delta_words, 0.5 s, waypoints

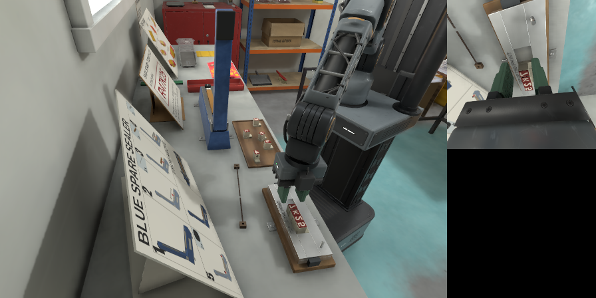R 173 431 402, 0 100 0, 99 0 11, 33. Base. Camera 511, 2 61 79, 100 -3 0

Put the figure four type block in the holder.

R left 17 up 12 away 102 cw 39 B500500500
